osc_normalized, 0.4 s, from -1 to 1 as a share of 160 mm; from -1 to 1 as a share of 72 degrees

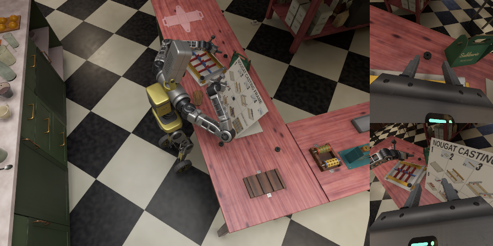R 343 -161 1284, 70 49 -53, 58 -82 0, 52. L 635 272 1073, 80 -5 -60, -7 -100 -1, 56. Base. Camera -344 -958 2547, 22 44 -87, 87 -49 -3

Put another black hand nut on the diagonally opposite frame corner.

[0.000, 0.000, 0.000, 0.000, 0.000, 0.000, 0.06, 0.343, 0.013, -0.289, -0.005, 0.016, 0.030, -0.03, 0.000, 0.000, 0.000]
